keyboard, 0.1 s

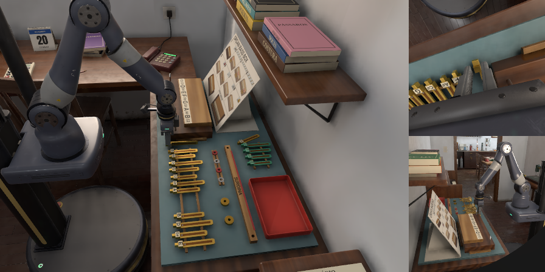R -114 780 811, -1 100 -1, -11 1 99, 19. Base. Camera 830, 3 68 73, 100 -4 0

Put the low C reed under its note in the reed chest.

> f3
